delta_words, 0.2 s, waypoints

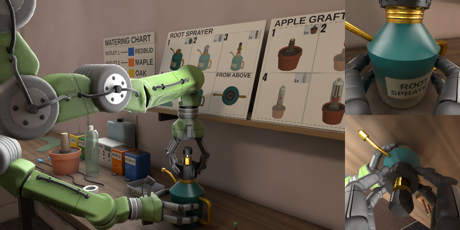R 45 285 852, 0 100 0, 100 0 1, 43, tips 20 -31 146, 18 29 146, -18 30 146, -18 -32 146. L 41 399 852, 91 11 40, 41 0 -91, 94, tips 18 55 147, 18 -55 147, -18 -55 147, -18 55 147. Base. Camera 455, 0 15 99, 100 0 0

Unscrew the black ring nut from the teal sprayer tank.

R right 0 cw 18 open 11t499494500i500508500m500506500r500495500 L right 0 tipaway 0 close 15t500468497i500556488m500554488r500444488 B500500500
